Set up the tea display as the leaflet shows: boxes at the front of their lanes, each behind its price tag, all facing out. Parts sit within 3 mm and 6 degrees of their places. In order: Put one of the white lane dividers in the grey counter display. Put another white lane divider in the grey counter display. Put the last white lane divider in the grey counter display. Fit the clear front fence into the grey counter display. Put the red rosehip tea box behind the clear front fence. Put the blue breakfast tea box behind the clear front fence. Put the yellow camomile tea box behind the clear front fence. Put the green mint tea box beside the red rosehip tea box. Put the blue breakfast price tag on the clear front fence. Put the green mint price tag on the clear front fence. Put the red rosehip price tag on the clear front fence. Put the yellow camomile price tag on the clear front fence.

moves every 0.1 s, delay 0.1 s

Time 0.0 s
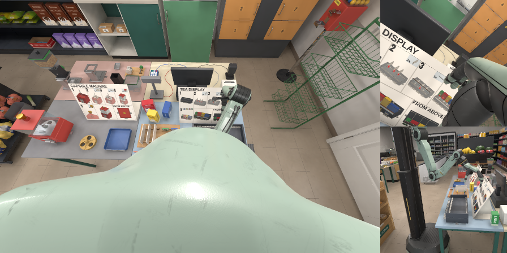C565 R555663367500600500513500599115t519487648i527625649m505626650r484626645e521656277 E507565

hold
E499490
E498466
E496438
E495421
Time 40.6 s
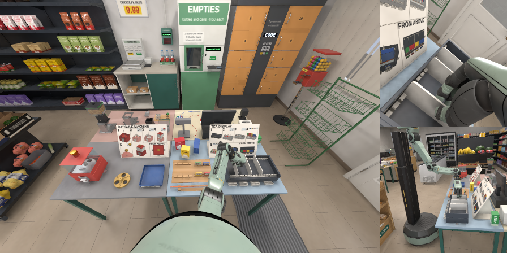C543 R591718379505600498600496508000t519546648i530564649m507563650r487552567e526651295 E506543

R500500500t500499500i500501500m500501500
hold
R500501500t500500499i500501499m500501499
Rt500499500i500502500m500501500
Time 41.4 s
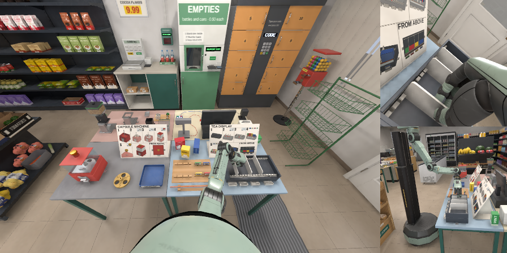C543 R591717379505600498600496508008t519541648i530569649m507567650r487552567e526651295 E506543

R491479495500495500500t500495501i500507501r500497508
R482478491500489500500r500499507
R475481488500485501500m501501500
R470483485500482501500
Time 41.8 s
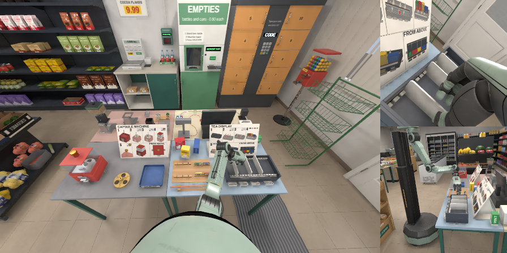C543 R585708377505600499598495520024t519534649i530577650m507578650r487548578e523655289 E506543

R463485483500479501500r500500501
R458487480500476501500r500500501
R454489478499472501500
R450492476499470502500
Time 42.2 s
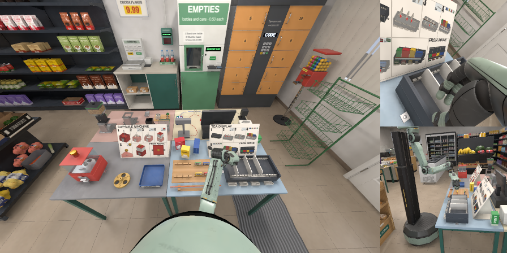C543 R569702369504600500586496551024t519534649i530577650m508578650r487548579e515663272 E506543

R448498476499470502500
R449505476500470502500
R450514477499470502500
R451522477499471502500
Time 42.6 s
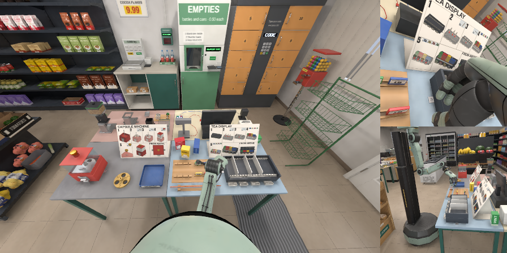C543 R546702359503600501555497583024t519534649i530577650m508578650r487548580e508668253 E506543

R454530479499473502500
R458536480499475502500
R462540482500477502500
R466541484500480502500
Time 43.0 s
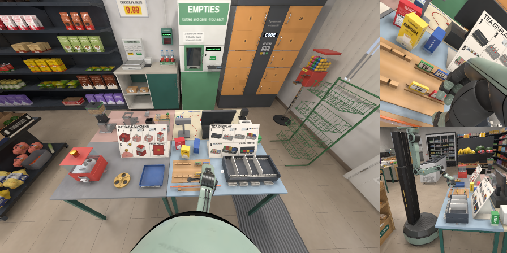C543 R527715350502600500518500598024t519534649i530577650m508578650r487548580e504668238 E506543

R475533488500485502500
R484522493500490501500
R492512496500495501500
hold
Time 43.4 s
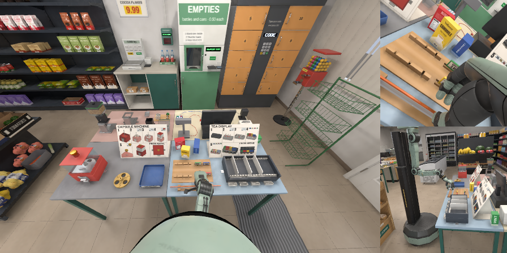C543 R517727345501600500498500600024t519534649i530577650m508578650r487548580e502668232 E506543

hold
hold
R500506500t500504500i500497500m500497500
R499512500t500506500i500495500m500495500
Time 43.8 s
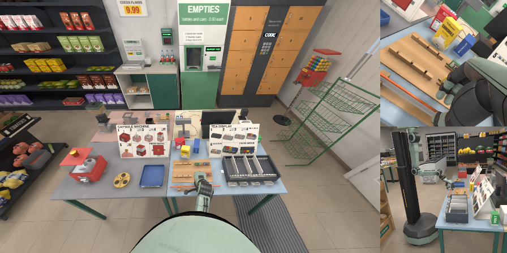C543 R517728345500600500498500600024t519535649i530577650m508578650r487548580e502668232 E506543

R499513500i500495500
R500511500t500505500i500495500m500495500
R500509499t500505500i500495500m500495500
R500506500t500505500i500495500m500495500
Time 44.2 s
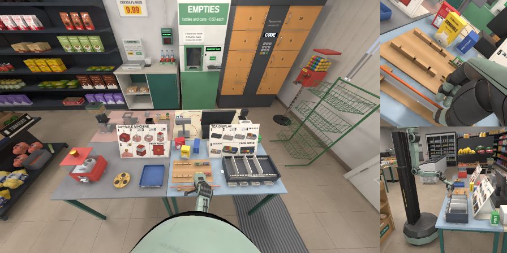C543 R517733345500600500498500600011t520541649i531571650m508572650r487548580e502668232 E506543

R500503500t500505500i500494500m500495500
R500501500t500505500i500494500m500495500
Rt500505500i500494500m500495500
Rt500504499i500498499m500499499
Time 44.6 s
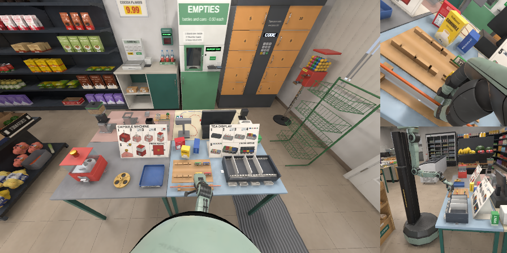C543 R517734345500600500498500600001t520545649i531566651m509566650r487548580e502668232 E506543

Rt501510496i499496498m499497498r500500498
R500498500t501516494i498494497m499495497r500500496
R500493500t502516494i498492497m499493497
R502486500i498491497r500500496
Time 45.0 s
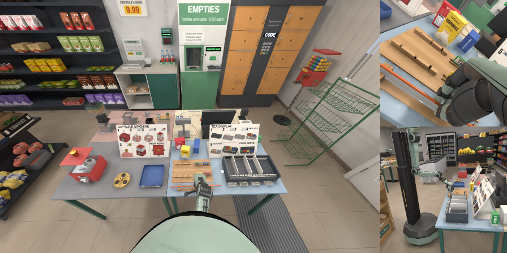C543 R517734345500600500498500600000t520547649i531566650m508566650r487548577e502668232 E506543

R505479500r500500497
R514470502r500500497
R525463504r500501497
R535459505499500500500
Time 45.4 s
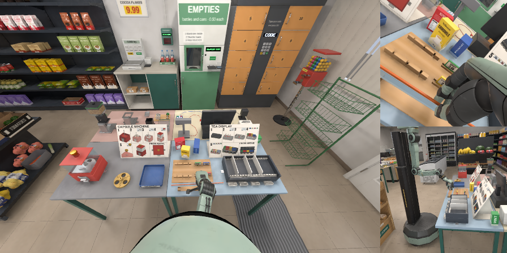C543 R521723346500600501498499600000t520547649i531565651m508566650r487548573e502668232 E506543

R541458505r500501497
R546459505
R549462505r500501497
R553466506
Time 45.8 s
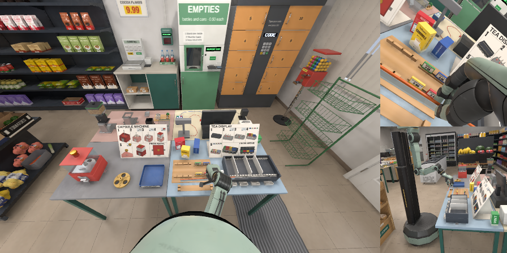C543 R539705347500600501498499600000t520547649i531565651m508566650r487550570e504668242 E506543

R556471507
R558479507r500502499
R560487507
R561495506
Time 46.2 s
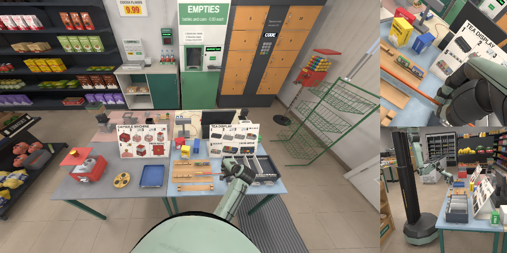C543 R564694350499600500498500600000t520547649i531565651m508566650r487551568e516667256 E506543

R561501506
R560507506
R559511507
R556516507
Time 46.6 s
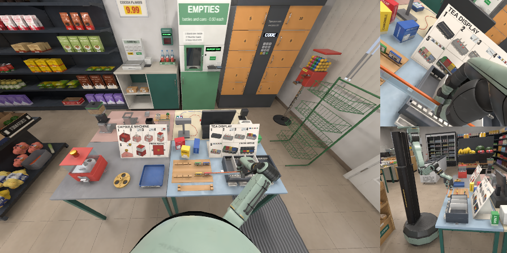C543 R590696353499600500498500600000t520547649i531565651m508566650r487552567e532661267 E506543

R553519506
R548520505
R542520504
R536519504
